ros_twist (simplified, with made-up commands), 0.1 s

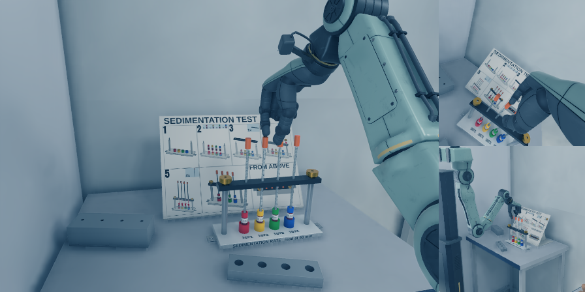R 545 -48 260, 11 8 -99, 99 -9 10, 16, tips 20 31 148, 20 81 150, 8 52 90, -14 48 80. Base. Camera 57 292 394, 88 -39 -27, -40 -92 2

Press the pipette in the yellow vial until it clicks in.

twist: {linear: {x: -0.004, y: 0.000, z: -0.055}, angular: {x: 0.00, y: 0.00, z: 0.00}}
gripper: {position: 0.016}
thumb: {thumb_x: 0.000, thumb_y: 0.000, thumb_z: 0.000}
index: {index_x: 0.000, index_y: 0.000, index_z: 0.000}
middle: {middle_x: 0.000, middle_y: 0.000, middle_z: 0.000}
ring: {ring_x: 0.000, ring_y: 0.000, ring_z: 0.000}
cmd_vel: {linear: {x: 0.000, y: 0.000}, angular: {z: 0.00}}
